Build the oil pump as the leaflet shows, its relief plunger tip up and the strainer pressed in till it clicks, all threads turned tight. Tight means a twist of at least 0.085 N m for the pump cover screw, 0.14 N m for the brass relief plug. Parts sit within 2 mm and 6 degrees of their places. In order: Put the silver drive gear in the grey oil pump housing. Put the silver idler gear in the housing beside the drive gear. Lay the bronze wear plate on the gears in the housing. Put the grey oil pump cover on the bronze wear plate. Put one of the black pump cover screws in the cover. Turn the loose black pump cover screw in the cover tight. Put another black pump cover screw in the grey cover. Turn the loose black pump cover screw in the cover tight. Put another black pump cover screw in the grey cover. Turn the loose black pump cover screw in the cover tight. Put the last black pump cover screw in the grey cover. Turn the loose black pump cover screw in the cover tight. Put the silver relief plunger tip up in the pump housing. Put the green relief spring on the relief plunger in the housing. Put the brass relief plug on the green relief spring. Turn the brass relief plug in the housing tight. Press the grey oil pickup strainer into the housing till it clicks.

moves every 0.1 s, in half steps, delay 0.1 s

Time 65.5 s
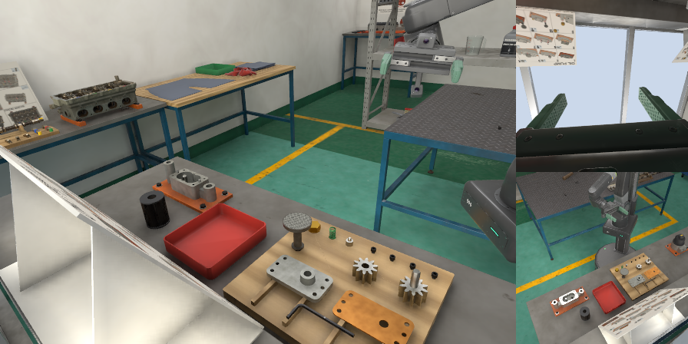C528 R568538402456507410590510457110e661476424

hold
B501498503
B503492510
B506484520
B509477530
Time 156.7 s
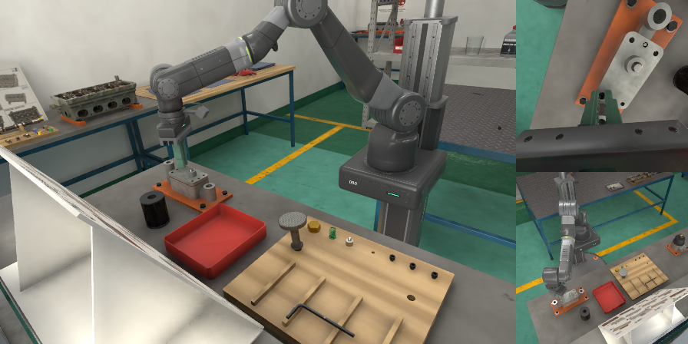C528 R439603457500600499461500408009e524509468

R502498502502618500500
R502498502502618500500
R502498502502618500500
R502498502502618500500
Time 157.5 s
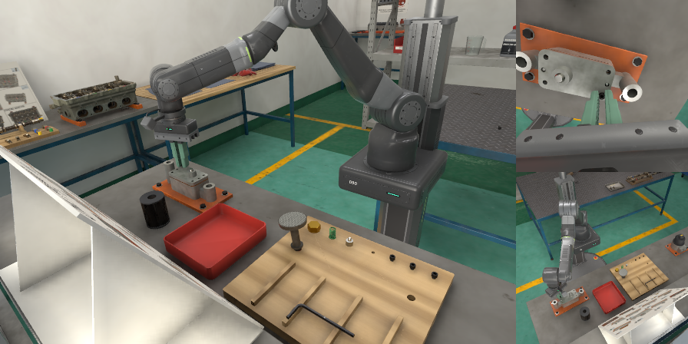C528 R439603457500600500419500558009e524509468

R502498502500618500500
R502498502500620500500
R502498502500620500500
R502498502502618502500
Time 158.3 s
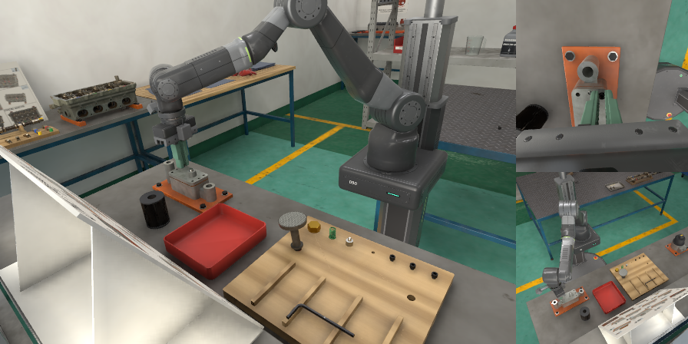C528 R439603457501600500575499566009e523509468

R502498502502618502500
R502498502500618500500
R502498502500618500500
R502498502502618500500
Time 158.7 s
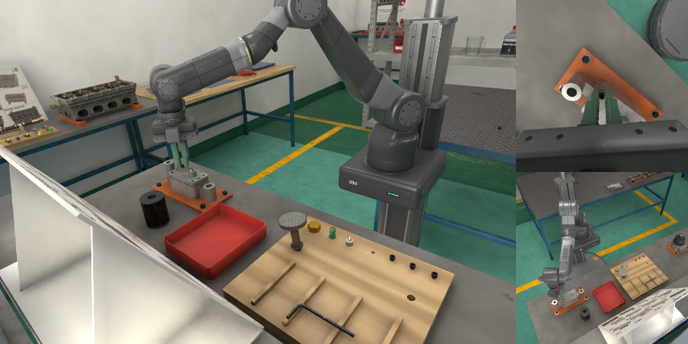C528 R439603457501600500600499494009e523509468

R502498502502618500500
R502498502502610502510
R502498502502570502504
hold
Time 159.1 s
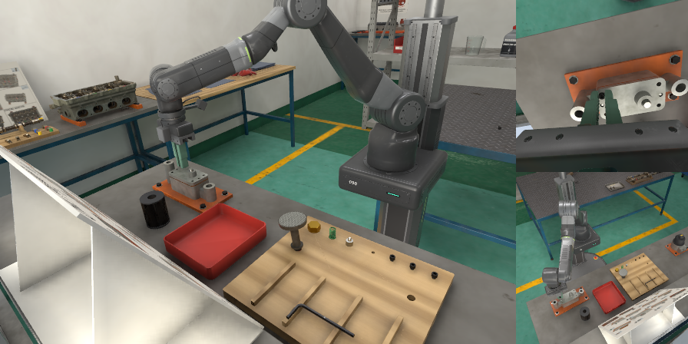C528 R439603457500600500554500416011e524509468

hold
hold
R504498500500500500500
R504498500500492500500
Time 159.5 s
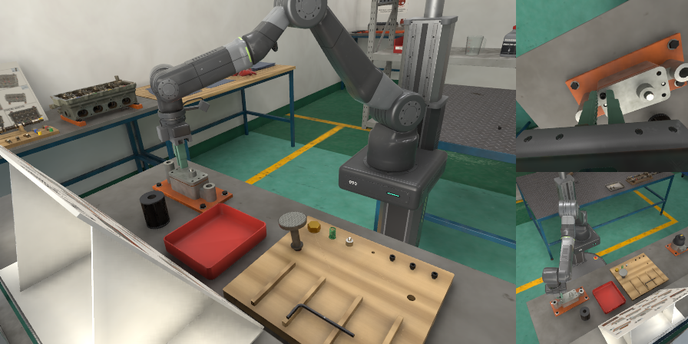C528 R439603458500600500550500414013e524509468

R504498500500450500500
R502498500500408500500
R502498500498388500500
R502498500498384500500
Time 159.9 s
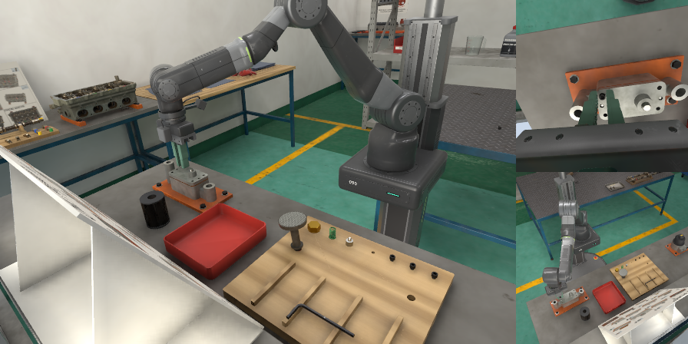C528 R439603458500600500578500437013e524509468

R504498500500384500500
R504498500500384500500
R502498500500384500500
R502498502498384500500
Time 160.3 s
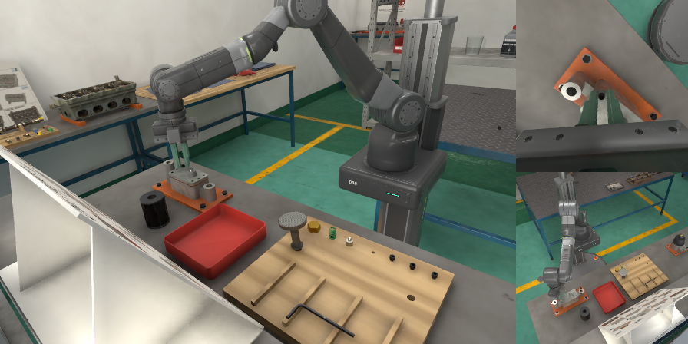C528 R439603457500600500598500520013e524509468

R502498500498384500500
R502498500500384500500
R502498500500384500500
R502498500500384500500
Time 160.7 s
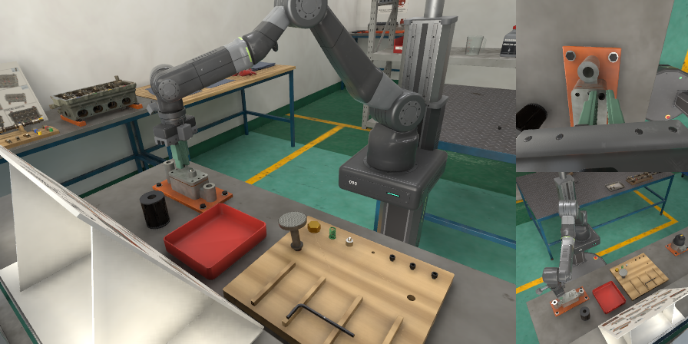C528 R439603457500600500537500593013e524509468

R504498500500384500500
R504498500500384500500
R502496500498384500500
R502496502498384500500
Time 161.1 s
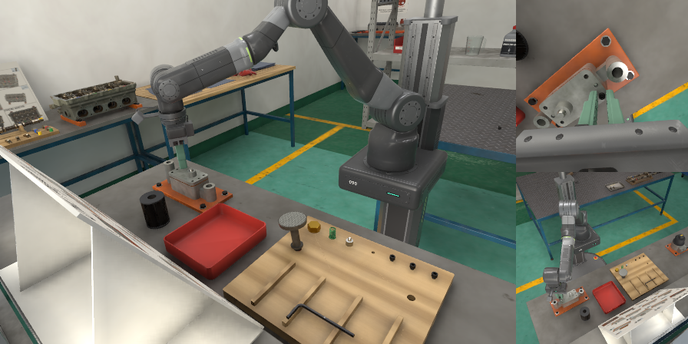C528 R439603457500600500452500588013e524509468

R502498502500384500500
R502498500500392500487
R502498500500434500500
R504498500500478500500
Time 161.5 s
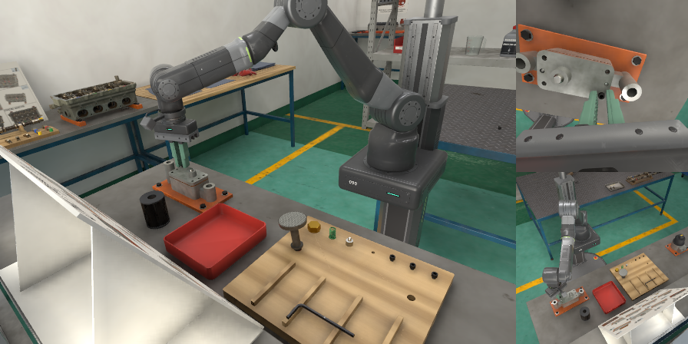C528 R439603457500600500403500526013e524509468

hold
hold
hold
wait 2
R502498500500546502500
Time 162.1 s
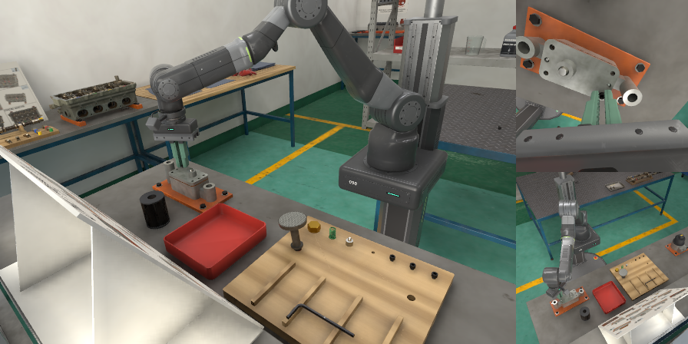C528 R439603457500600500403500523008e524509468

R502498500500592502500
R502498500500608500500
R502498500500610500500
R502498502500610500500
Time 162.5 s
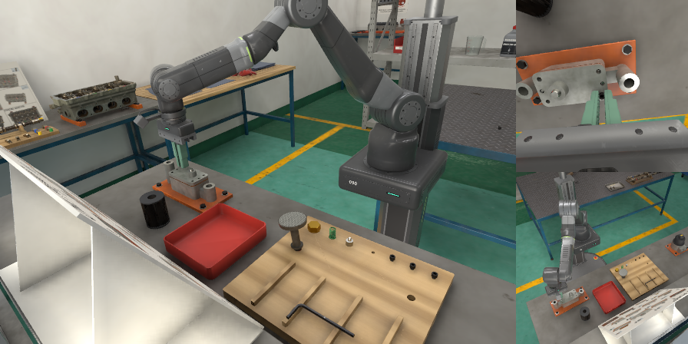C528 R439603457500600500445500583008e524509468

R502498502500610500500
R502498502502610500500
R502498502502610500500
R502498502500610500500
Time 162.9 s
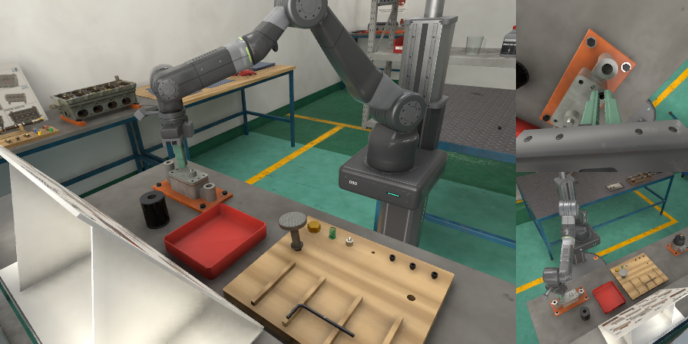C528 R439603457500600500525500597008e524509468

R502498502500612502500
R502498502502612502500
R502498502502610500500
R502498502502610500500
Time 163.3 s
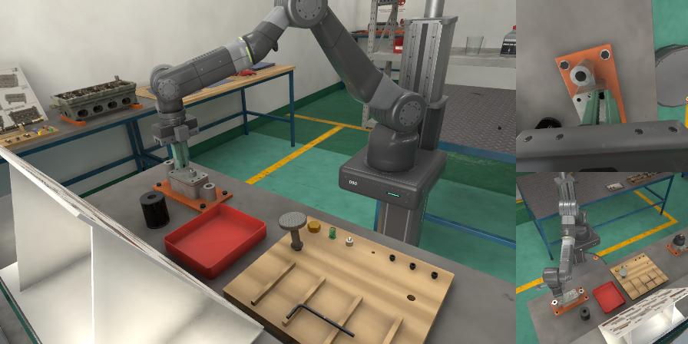C528 R439603457500600500589500546008e524509468

R502498502502610500500
R502498502502610500500
R502498502502610502500
R502498502502612502500
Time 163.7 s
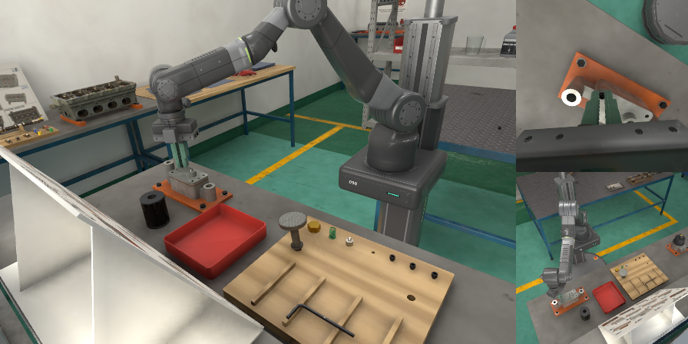C528 R439603457500600500594500466008e523509468

R502498502500604500500
R502498500500564500500
R502498500500524502500
hold
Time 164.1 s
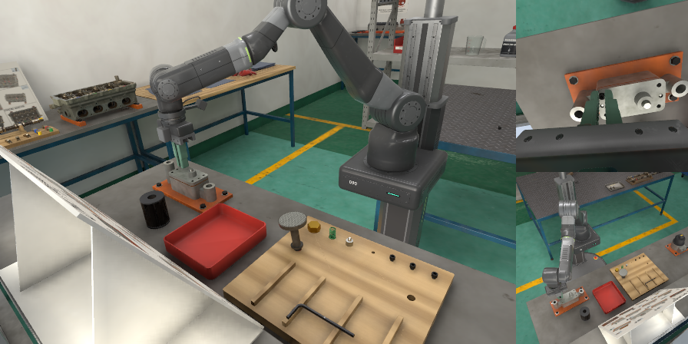C528 R439603457501600500566500425009e523509468

R502498500500500500500
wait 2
R502498500500500500510
R502498500500500500506
hold
